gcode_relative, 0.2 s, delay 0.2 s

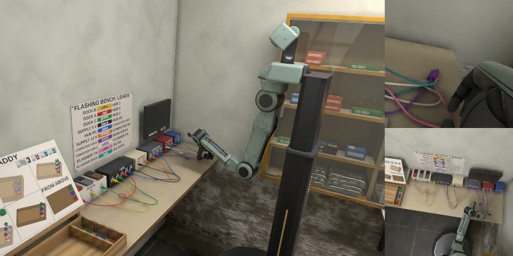R 503 -168 27, 26 -9 -96, -34 -94 0, 5, tips 22 39 129, 24 73 131, 8 52 89, -13 48 80. Base. Camera -286 1391 817, 47 -83 -31, -85 -51 7

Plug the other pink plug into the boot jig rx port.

G91 G1 X16.2 Y-4.3 Z-11.2 A-0.1 B0.0 C-2.2 S4.8
